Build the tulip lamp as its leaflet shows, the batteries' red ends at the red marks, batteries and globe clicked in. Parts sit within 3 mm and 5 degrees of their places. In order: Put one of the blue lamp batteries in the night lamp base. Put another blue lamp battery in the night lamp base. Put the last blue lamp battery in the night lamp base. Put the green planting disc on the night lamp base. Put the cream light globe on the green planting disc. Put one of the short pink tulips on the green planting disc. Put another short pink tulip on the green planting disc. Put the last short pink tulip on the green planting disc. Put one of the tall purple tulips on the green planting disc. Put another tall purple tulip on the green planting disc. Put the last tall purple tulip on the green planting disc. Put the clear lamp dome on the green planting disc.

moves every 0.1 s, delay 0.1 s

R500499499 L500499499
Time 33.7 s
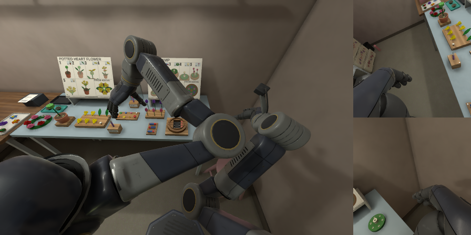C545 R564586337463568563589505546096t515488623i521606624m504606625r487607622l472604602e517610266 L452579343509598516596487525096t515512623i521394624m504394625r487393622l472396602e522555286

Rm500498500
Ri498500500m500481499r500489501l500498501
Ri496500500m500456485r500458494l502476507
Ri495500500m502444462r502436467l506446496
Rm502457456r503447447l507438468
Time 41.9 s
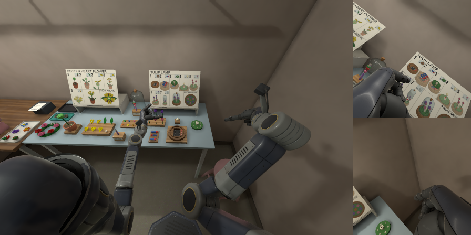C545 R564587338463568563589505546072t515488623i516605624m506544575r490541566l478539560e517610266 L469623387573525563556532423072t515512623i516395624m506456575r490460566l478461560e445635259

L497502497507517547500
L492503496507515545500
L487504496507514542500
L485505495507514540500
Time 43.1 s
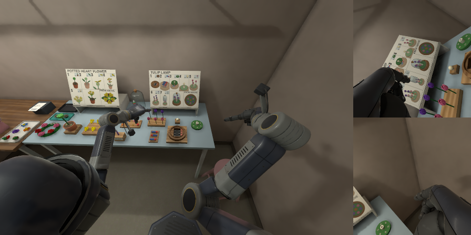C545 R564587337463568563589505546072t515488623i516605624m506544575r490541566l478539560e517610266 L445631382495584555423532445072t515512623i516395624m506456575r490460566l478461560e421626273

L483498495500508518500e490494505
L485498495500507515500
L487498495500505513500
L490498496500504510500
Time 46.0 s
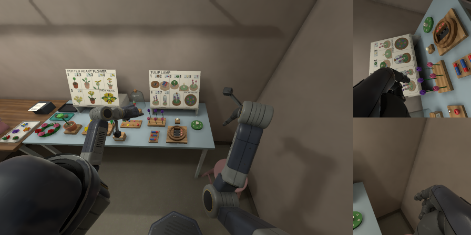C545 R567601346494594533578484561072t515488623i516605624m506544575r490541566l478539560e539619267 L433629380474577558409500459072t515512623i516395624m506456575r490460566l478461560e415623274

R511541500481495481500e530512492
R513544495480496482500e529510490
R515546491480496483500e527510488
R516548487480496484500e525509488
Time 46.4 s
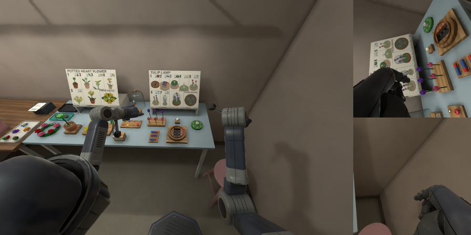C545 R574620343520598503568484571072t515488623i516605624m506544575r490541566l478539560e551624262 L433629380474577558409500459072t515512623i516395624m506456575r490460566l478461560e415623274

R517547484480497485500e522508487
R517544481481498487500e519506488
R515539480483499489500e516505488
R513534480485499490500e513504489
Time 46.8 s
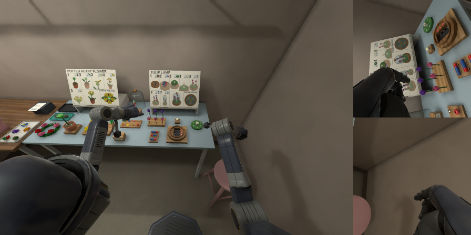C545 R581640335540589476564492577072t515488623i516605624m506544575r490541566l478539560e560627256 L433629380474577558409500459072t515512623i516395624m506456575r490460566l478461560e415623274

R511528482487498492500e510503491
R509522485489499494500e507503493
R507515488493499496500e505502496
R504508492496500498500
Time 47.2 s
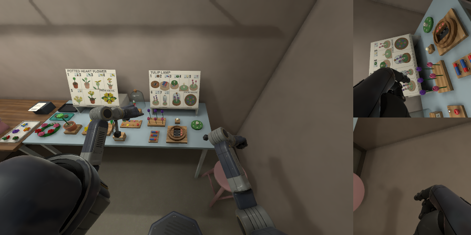C545 R586650328549579463562499579072t515488623i516605624m506544575r490541566l478539560e563628252 L433629380474577558409500459072t515512623i516395624m506456575r490460566l478461560e415623274

hold
R501500499
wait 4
R501499498
R501499497
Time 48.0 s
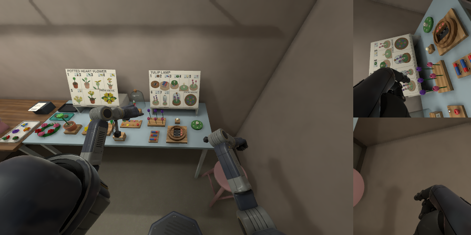C545 R586650327549578462562500579072t515488623i516605624m506544575r490541566l478539560e563628252 L433629380474577558409500459072t515512623i516395624m506456575r490460566l478461560e415623274

hold
hold
hold
B502501501
B508505503
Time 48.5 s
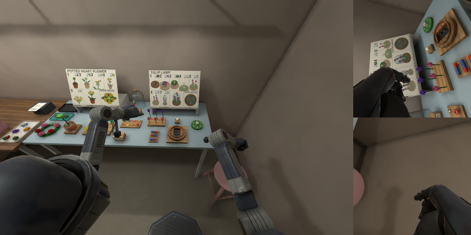C545 R586650327549578462562500579072t515488623i516605624m506544575r490541566l478539560e563629252 L433629380474577558409500459072t515512623i516395624m506456575r490460566l478461560e415623275

B517512506
B527518509
B536523512
B543528515
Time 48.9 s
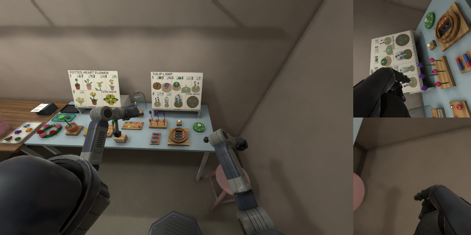C545 R586650328549579462562500579072t515488623i516605624m506544575r490541566l478539560e562629257 L433628381474577558409500459072t515512623i516395624m506456575r490460566l478461560e414623279

B547532517
B551535518
B553536518
B553536518
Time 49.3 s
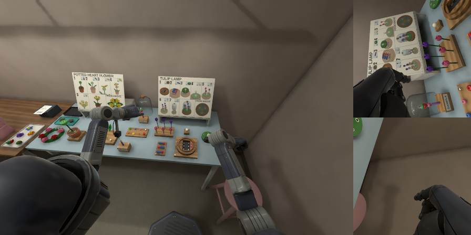C545 R586650327549578462562500579072t515488623i516605624m506544575r490541566l478539560e562629256 L433629380474577558409500459072t515512623i516395624m506456575r490460566l478461560e414623278

B550534518
B547532517
B542528515
B536523513
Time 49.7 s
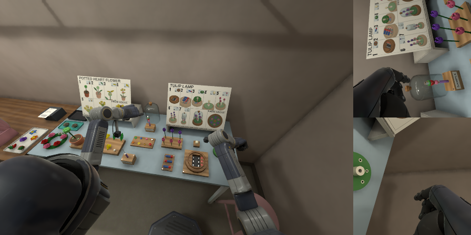C545 R586650326549578461562500579072t515488623i516605624m506544575r490541566l478539560e563629254 L433629379474577558409500459072t515512623i516395624m506456575r490460566l478461560e415623275

B528518510
B518512506
B508506503
hold
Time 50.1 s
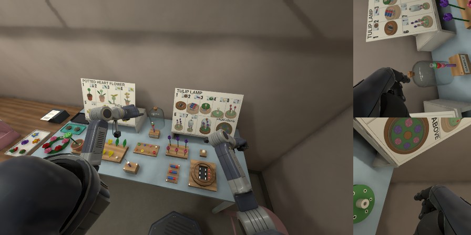C545 R586650325549578461562500579072t515488623i516605624m506544575r490541566l478539560e564629250 L434629379474577558409500459072t515512623i516395624m506456575r490460566l478461560e416623272

hold
hold
hold
hold
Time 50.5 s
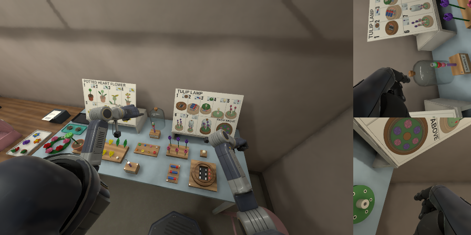C545 R586650327549579462562500579072t515488623i516605624m506544575r490541566l478539560e563629253 L433629380474577558409500459072t515512623i516395624m506456575r490460566l478461560e415623275

hold
hold
hold
hold
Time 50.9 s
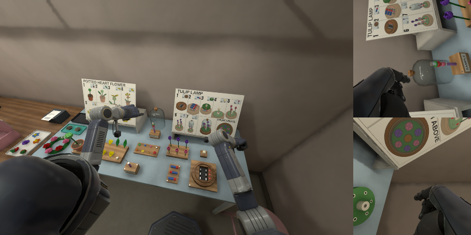C545 R586650327549578462562500579072t515488623i516605624m506544575r490541566l478539560e563629252 L433629380474577558409500459072t515512623i516395624m506456575r490460566l478461560e415623274

R491492496502499502500t500502500i500499500
R479485494503498504500t500510501i499491501
R465489491505496507500t500512501i499489501
R454496488507494510500t500515501i500484501
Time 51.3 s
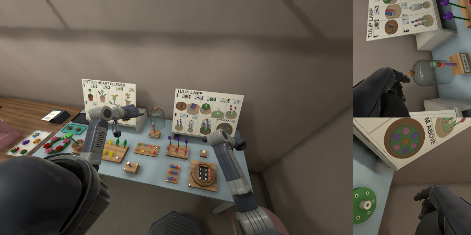C545 R579647325546582466560500580063t515494624i515600625m506544575r490541566l478539560e561630250 L433629380474577558409500459072t515512623i516395624m506456575r490460566l478461560e415623274

R450502486507494511500t500514500i500486500
R450506486508494513500t500513500i500487500
R452509486508493514500t500514500i500488500
R453511487508492515500t500513500i500487500
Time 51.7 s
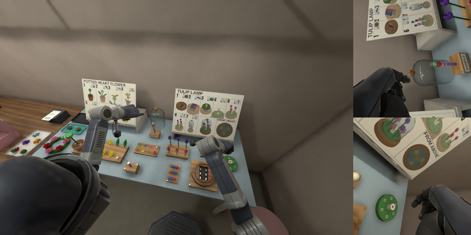C545 R557648321533592480552500586038t515510624i515583625m506544575r490541566l478539560e557633242 L433629380474577558409500459072t515512623i516395624m506456575r490460566l478461560e415623275

R454512488508492516500t500511500i500488500
R455513488508493516500t500509500i500488500
R456514487507493516500t500508500i500496500
R456516487506492516500t500502500i500495500
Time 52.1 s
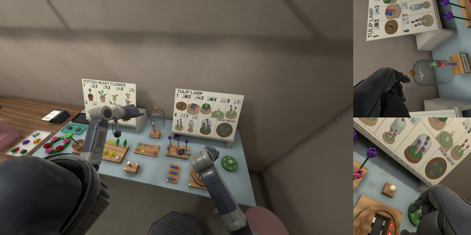C545 R535655317512599495541500591017t515523624i515568625m506544575r490541566l478539560e555635232 L433629380474577558409500459072t515512623i516395624m506456575r490460566l478461560e415623275

R456517488506492516500t500503500
R455519488506492516500t500502499i500496499
R455522489505493516500t501512497i502488497m500500497r500500498l501500498
R456524489505493515500t500503499i500497499m500500499r500499500l501500500
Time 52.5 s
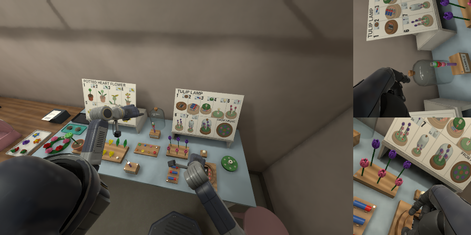C545 R514663312488599504530500595012t515527624i515564625m506544575r490541566l478539560e555636222 L433629380474577558409500459072t515512623i516395624m506456575r490460566l478461560e415623275

R459526489504494514500t501508498i501492498m500500498r500500498l500500499
R463529490503495512500t499496502i498506502m500500502r500500501l500500501
R475528493502496508500t500501500i500499500m500500501r500501500
R488524496502498505500t499495502i499506502r500500501
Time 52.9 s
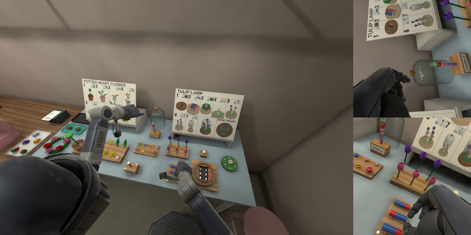C545 R496675308469595506522500598004t516532623i516560624m506544573r490540565l479539559e556636218 L433629380474577558409500459072t515512623i516395624m506456575r490460566l478461560e415623275

R496514498
Ri499504501
hold
hold
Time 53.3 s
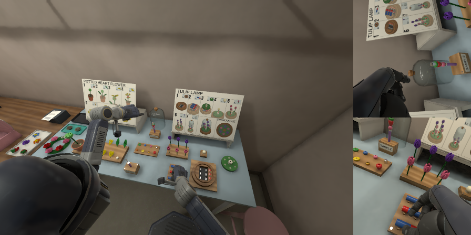C545 R493680308466594507521500598010t515529625i515564625m506544574r490540566l479539559e556636217 L433629380474577558409500459072t515512623i516395624m506456575r490460566l478461560e415623275

hold
R502508500500499500500
R503515501
R502515500
R501512499
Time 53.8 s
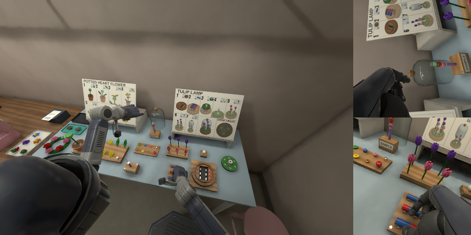C545 R494684308466594507520500598010t515529625i515564625m506544574r490540566l479539560e556636217 L433629380474577558409500459072t515512623i516395624m506456575r490460566l478461560e415623275

R500511499
R501510499
R501508498499500500500
Ri500502500
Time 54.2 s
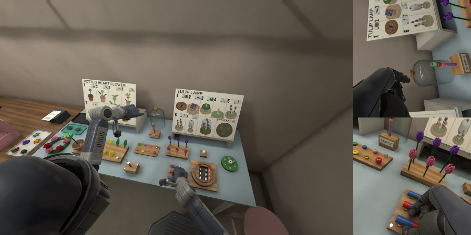C545 R494687309466594507520500598010t515529624i515564625m506544574r490540566l479539560e556636218 L433629380474577558409500459072t515512623i516395624m506456575r490460566l478461560e415623275

hold
hold
hold
R499504497i500497501
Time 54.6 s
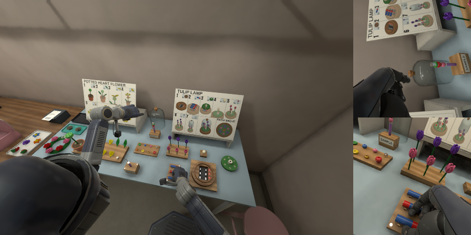C545 R494687309466594506520501598010t515529624i516563625m506544574r490540566l479539560e556636218 L433629380474577558409500459072t515512623i516395624m506456575r490460566l478461560e415623275

R499501496
R499500496501499500500i500495500
Ri501493500
R500500497500500500500i501493500
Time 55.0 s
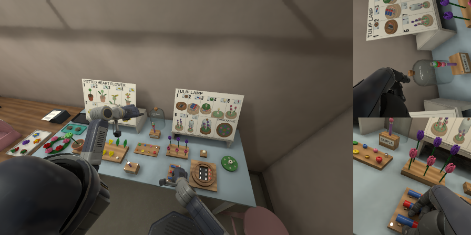C545 R494686308466594506519500598007t515529624i516560626m506544574r490540566l479539560e556636216 L433629380474577558409500459072t515512623i516395624m506456575r490460566l478461560e415623275

Ri501494500
Rt500502500i500496499
Rt500507498i501491496m500500499r500500499l500500499
R500499498t501513496i502487494m500500497r500500497l501500497
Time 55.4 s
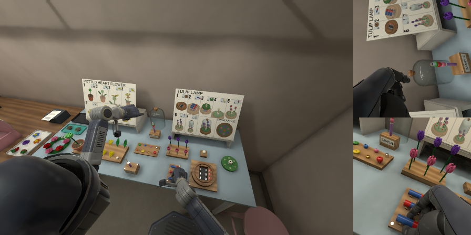C545 R494686308466594506519500598005t515530625i516557626m506544574r490540566l479539559e556636217 L433629380474577558409500459072t515512623i516395624m506456575r490460566l478461560e415623275

Rt501514496i503484494
Rm500500497r500500497
R501496498m500500497r500500497l501500497
R504486499m500500497
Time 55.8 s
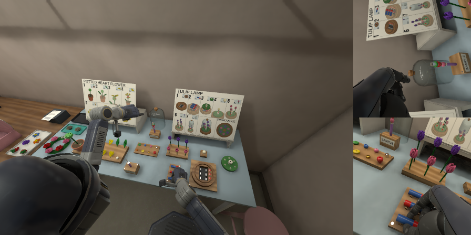C545 R494686308466594506519500598003t515532624i517556626m506544571r490540563l479539557e556636216 L433629380474577558409500459072t515512623i516395624m506456575r490460566l478461560e415623275

R510476501i502485494m500500497r500500497
R524472503m500500497r500500497l500500498
R538473504
R546478505m500500497r500501497l500501498
